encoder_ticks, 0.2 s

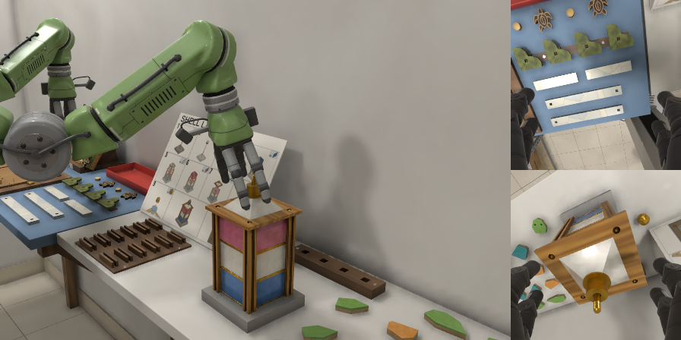R joints 10 -2 59 68 124 142 35, 563 -284 248, 25 -4 -97, 19 98 0, 122, tips 19 -68 147, 18 70 147, -18 71 147, -18 -71 147. L joints 36 -35 87 66 73 -163 127, 359 401 224, 0 0 -100, 0 -100 0, 126, tips 18 74 147, 18 -74 147, -18 -74 147, -18 74 147. Torso joints 842. Base. Camera 158 -1080 561, 45 84 -30, 88 -47 1
2164,2023,2719,2822,3462,3668,2445,122,19,-68,147,18,70,147,-18,71,147,-18,-71,147,2461,1645,3040,2800,2884,192,3495,126,18,74,147,18,-74,147,-18,-74,147,-18,74,147,842,0,0,2048

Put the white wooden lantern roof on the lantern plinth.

2177,2024,2772,2790,3427,3718,2395,102,19,-58,146,18,58,146,-18,59,146,-18,-60,146,2461,1644,3041,2801,2884,192,3495,126,18,74,147,18,-74,147,-18,-74,147,-18,74,147,842,0,0,2048
